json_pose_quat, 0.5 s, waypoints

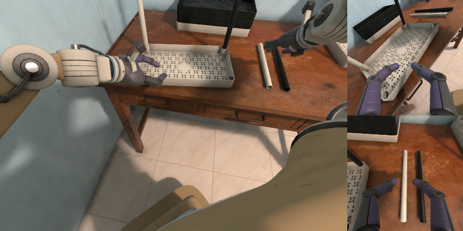R 329 -600 93, 51 -49 -71, -70 -72 0, 32, tips 0 -25 146, 0 24 147. L 474 -226 79, 18 -84 -51, -95 -3 -30, 26, tips 0 21 146, 0 -21 147. Camera 115 -43 403, 48 -32 -82, -55 -83 0
{"right": {"position": [0.329, -0.600, 0.093], "rotation": [0.144, 0.856, -0.346, 0.356], "gripper": 0.032, "thumb": [0.000, -0.025, 0.146], "index": [0.000, 0.024, 0.147]}, "left": {"position": [0.474, -0.226, 0.079], "rotation": [0.238, 0.572, -0.655, 0.434], "gripper": 0.026, "thumb": [0.000, 0.021, 0.146], "index": [0.000, -0.021, 0.147]}}

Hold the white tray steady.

{"right": {"position": [0.351, -0.619, 0.057], "gripper": 0.021, "thumb": [0.000, -0.021, 0.145], "index": [0.000, 0.019, 0.146]}, "left": {"position": [0.476, -0.239, 0.055], "rotation": [0.242, 0.576, -0.653, 0.428], "gripper": 0.016, "thumb": [0.000, 0.018, 0.145], "index": [0.000, -0.016, 0.145]}}
